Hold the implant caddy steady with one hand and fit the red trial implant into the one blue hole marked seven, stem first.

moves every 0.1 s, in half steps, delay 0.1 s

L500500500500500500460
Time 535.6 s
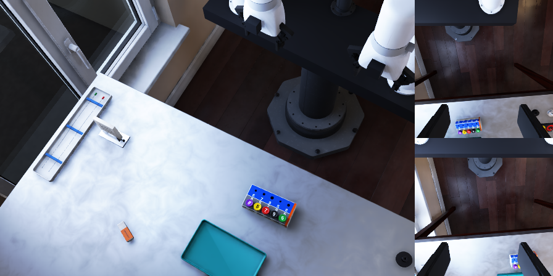C565 R501758438500600500581500441089e487713541 L568757399500600500581500441089e654722453

R498504492499504498500 L494502494500496500460
R494508482496510493500 L485506486501488502460
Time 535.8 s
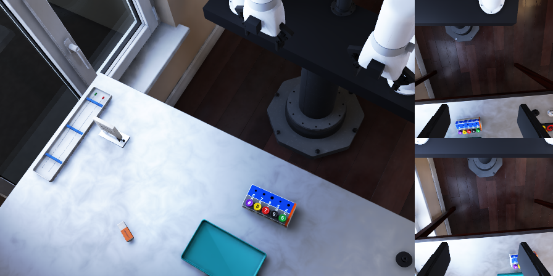C565 R501758437500600499581499441089e487713541 L568757399500600500581500442079e654721453

R484518465492520486500 L468514470503476505460
R477526449487530482500 L453518456505464509475
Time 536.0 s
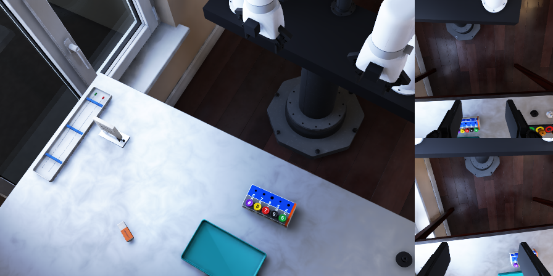C565 R500759434504600497577495436089e487714540 L565758397499600501586502448040e651720453

R473536428485540471500 L435526438508452509500
R470544411483550464500 L422532428511444510500
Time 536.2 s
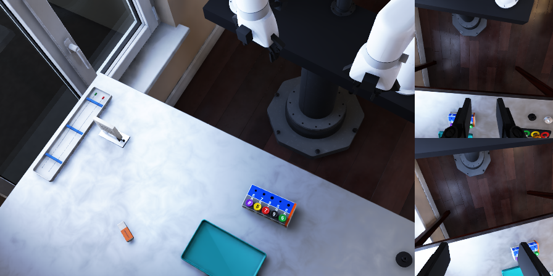C565 R498762427512599491567485427089e486714539 L559761391495600503593505463036e645717452

R458550397482558455500 L414534418512436512500
R459554392485560451500 L409536414514432512500
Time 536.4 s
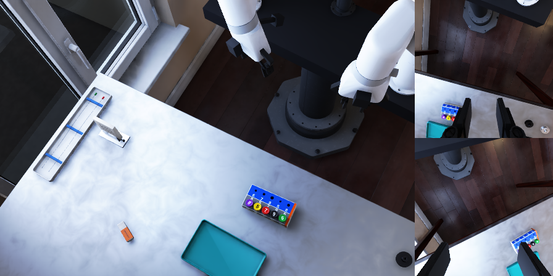C565 R494767417524596482548473417089e485715535 L550764383491599506598510484036e634714450

R455554389489558446500 L408536412516430511500
R457552388491556442500 L407538413518432510500
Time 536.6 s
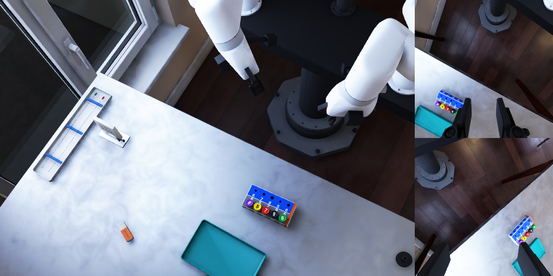C565 R490773406536590473525463410089e483716529 L541768374486599509599513509036e622713447

R454552388494554439500 L406536412518432510500
R457554388497552437500 L407538411520432509500
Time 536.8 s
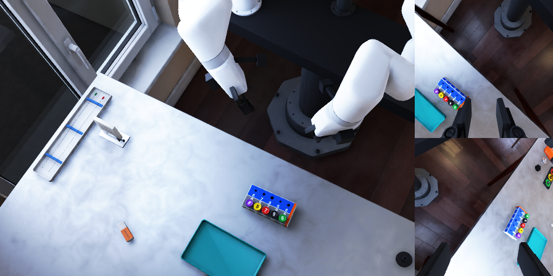C565 R485778395547580464500459409089e480719521 L532771366481598511594514532036e608714443

R460556389502548433500 L408540412522432510500
R462558392505544434500 L408542415526434508500
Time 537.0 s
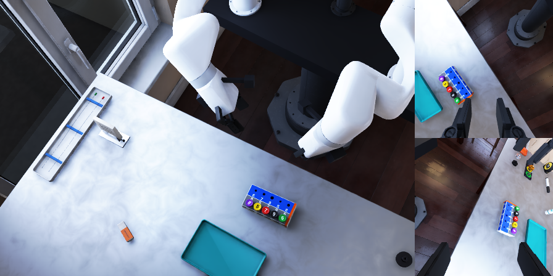C565 R481783384557569456476463410089e477725512 L522775357476596513583513554036e595719438

R466564392508538435500 L411550416525438506500
R473570400506530440500 L411562425524446505500
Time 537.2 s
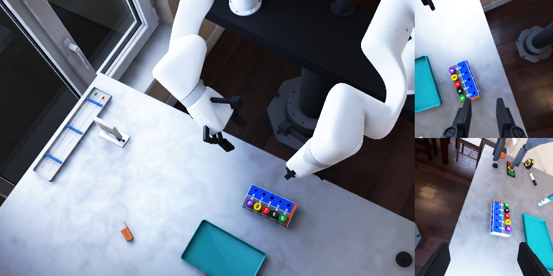C565 R478789373565557450456474414089e471733503 L513780348471594516568509572036e585726430

R483576408504522449500 L416572433519454505500
R491584415504518460500 L423584441516464504500
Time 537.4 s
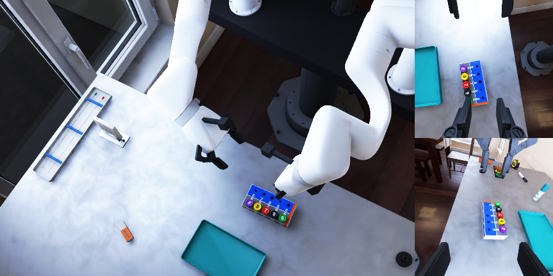C565 R475796364570547446446485417089e467743495 L505786341468593517555504583036e578734423

R502588429503512473500 L437592456512478505500e458574448
R511578447501506486500 L456586473507490503500
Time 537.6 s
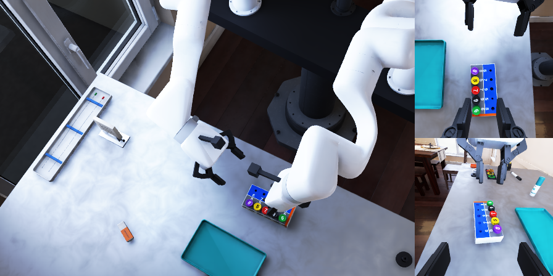C565 R475806357572541444441492419089e464754488 L498796336465592519548500588036e574742416

R514562464 L471570487
R515546477 L484550496499498503500
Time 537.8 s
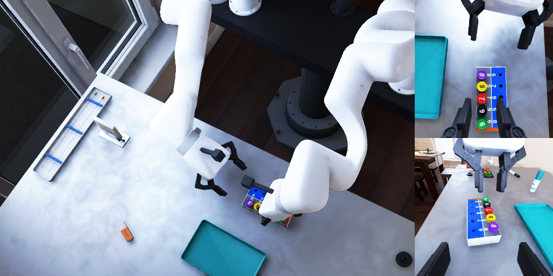C565 R476813353573539444441494420089e464762485 L495803335465592519547499588036e572746414

R512526488 L492530502
hold
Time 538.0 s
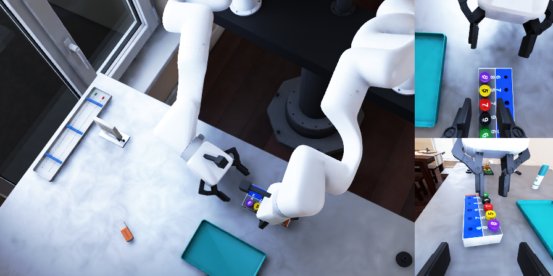C565 R477816351573539443441494420089e464764484 L495807335464591519546499589036e571747415

hold
L500500500
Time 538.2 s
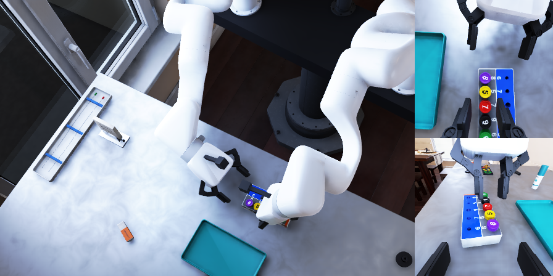C565 R477816351572539443441493420089e464765484 L494807335464591519546500589036e571747415

hold
R502500499
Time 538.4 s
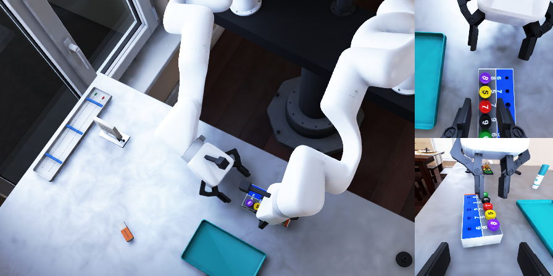C565 R478816351572539443441493420089e464764484 L494807335464591519546500589036e571747415

R505504497 L500506500
R513510495 L503512501
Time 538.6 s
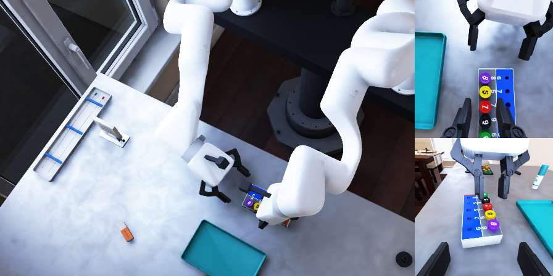C565 R478816351572539443440493420089e465765483 L494807335464591519546500589036e571747415

R522514489499500498500 L504520502
R527516486 L504522502
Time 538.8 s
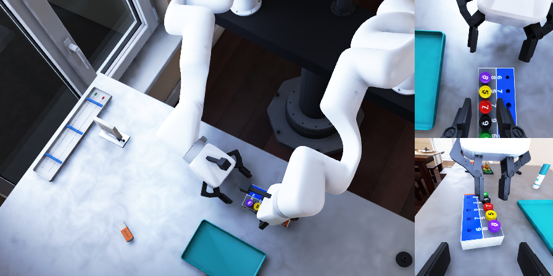C565 R480817350573538443440493420089e465766483 L495809335464591519546500589036e571746415

R523516484 L501522502
R518514487 L500522500
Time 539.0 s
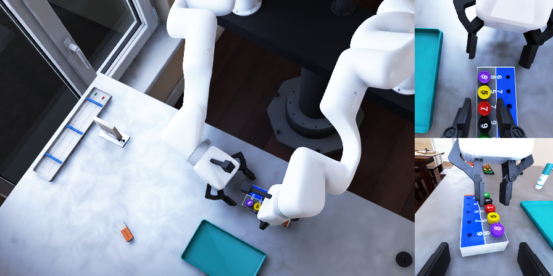C565 R483819349573538443441494420089e466769482 L495811335464591519546500589036e571746415

R513510487 L500520500
R513510490 L500514500
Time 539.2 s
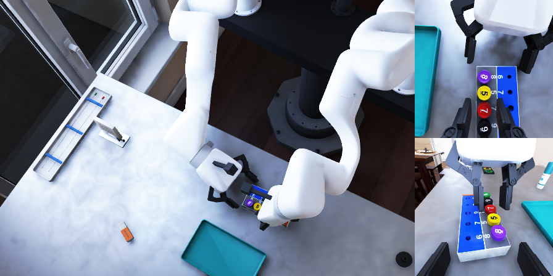C565 R484820347573538443440494420089e467771481 L495814335464591519546500589036e570747415

L500506500
hold
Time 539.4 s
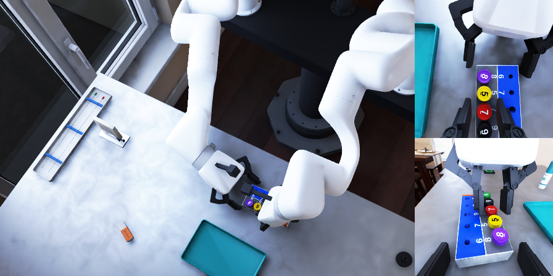C565 R485821347573538443441494420089e468772481 L495814335464591519546500589036e570747415

hold
hold
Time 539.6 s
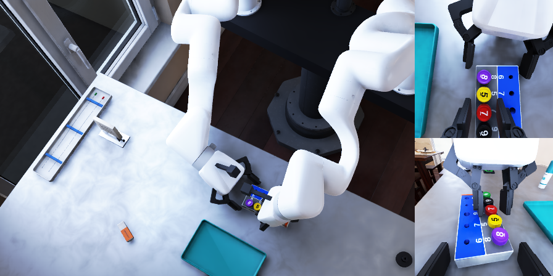C565 R485821347573538443440493420089e467772481 L495815335464591519546500589036e570747416

R500500500500500500479
hold
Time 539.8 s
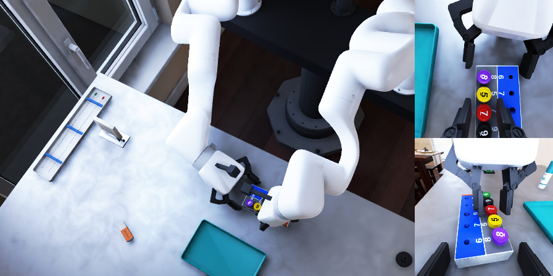C565 R485821347573538443440493420087e467772481 L495815335464591519546500589036e570747416

hold
hold
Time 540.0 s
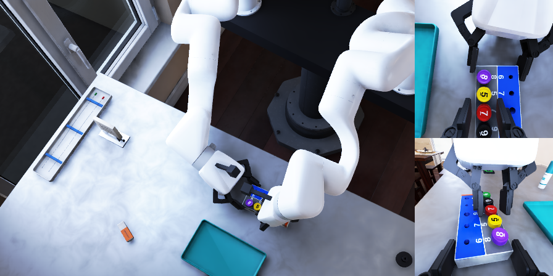C565 R485821347573538443440494420072e467772481 L495814335464591519546500589036e570747416

R500500500498500501493
hold
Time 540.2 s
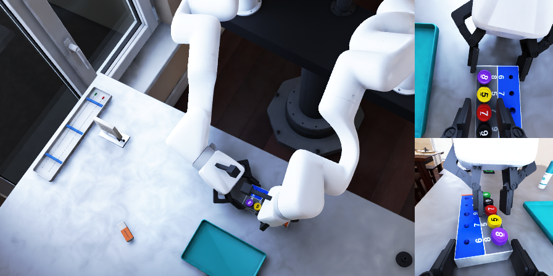C565 R485821347573538443440493420072e468772481 L495814335464591519546500589036e570747416

hold
R500500500500500500504 L500500500500500500464
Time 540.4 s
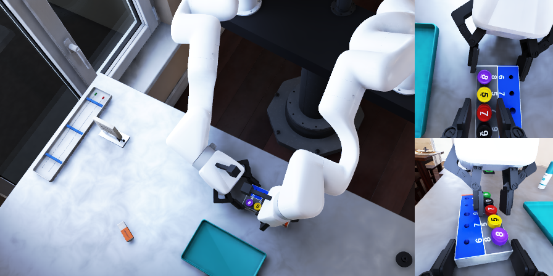C565 R485821347573538443440493420072e467772481 L495814335464591519546500589036e570747416

hold
hold
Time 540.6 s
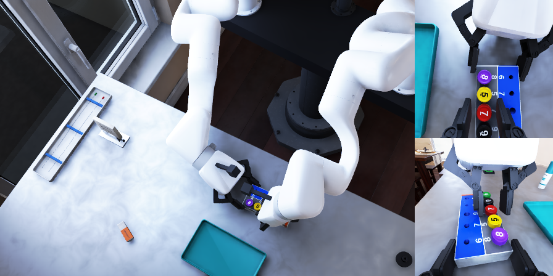C565 R485821347573538443440493420072e467772481 L495814335464591519546500589026e570747416

hold
hold
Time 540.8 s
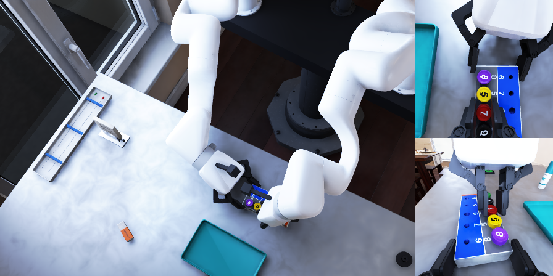C565 R485821347573538443440493420072e467772481 L495814335464591519546500589020e570747416

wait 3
L502494499
L500486500
L500476500
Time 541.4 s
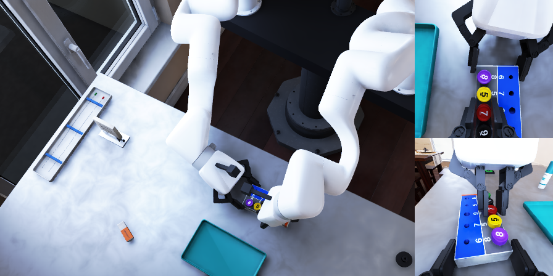C565 R485821347573538443440493420072e467772481 L495814335464591519546500589020e570747416

L499468498
L497466499500500500500
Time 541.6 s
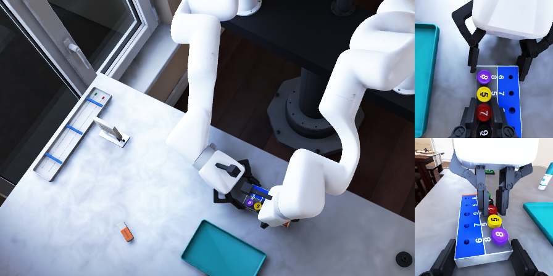C565 R485820347573537443441493420072e467772481 L495812335464591519546500589020e571746416

L502474499
L502478499
